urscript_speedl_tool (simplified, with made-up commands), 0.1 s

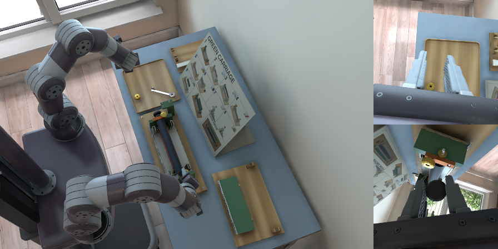R -53 1325 501, -14 70 70, -74 40 -54, 33. L -279 1279 988, -17 80 58, 97 3 24, 31. Base. Camera 1474, -2 88 47, 100 2 0

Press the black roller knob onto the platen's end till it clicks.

right: speedl(in_tool([0.107, 0.047, -0.018, 0.17, 0.02, 0.70]), a=5)
right: rq_move(254)
left: speedl(in_tool([0.000, 0.000, 0.000, 0.00, 0.00, 0.00]), a=5)
left: rq_move(171)
set_base([0.000, 0.000, 0.00])
